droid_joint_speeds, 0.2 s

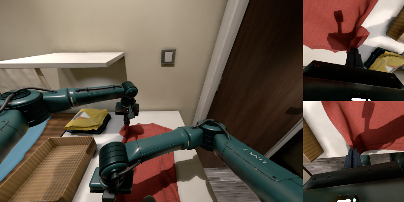R joints 72 -2 -90 111 -110 86 110, 251 126 60, -1 20 -98, 1 -98 -20, 4. L joints 94 22 -99 81 85 -91 -116, 539 128 115, 9 20 -98, -11 98 19, 2. Torso joints 335. Base. Head -1 31. Camera 119 -2 505, 85 -2 -52, -2 -100 0

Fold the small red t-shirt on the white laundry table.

[-0.07, 0.22, 0.03, 0.22, -0.12, -0.16, 0.00, 0.99, 0.02, -0.33, -0.05, -0.13, -0.09, -0.12, -0.04, 0.99, 0.000, 0.000, 0.000, 0.00, 0.00, 0.00]
